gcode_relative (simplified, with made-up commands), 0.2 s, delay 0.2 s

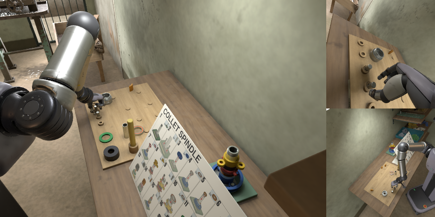R 472 -46 59, 0 0 -100, 95 -30 0, 18, tips 12 18 105, 13 61 106, 6 37 62, -8 34 55. Base. Camera -279 -522 730, 76 17 -62, 21 -98 -1

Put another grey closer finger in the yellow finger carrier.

G91 G1 X-0.2 Y-0.1 Z-0.6 A0.0 B0.0 C0.0 S18.2
